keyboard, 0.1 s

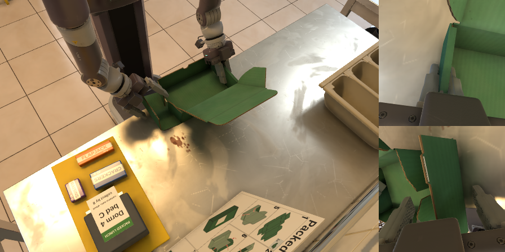R -90 728 475, 61 79 8, -68 57 -45, 94. L 158 750 604, 34 79 -50, -83 0 -55, 14. Base. Camera 776, 3 88 48, 100 -4 0

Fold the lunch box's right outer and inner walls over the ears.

R> d6 r5 w3 l1 L> x4
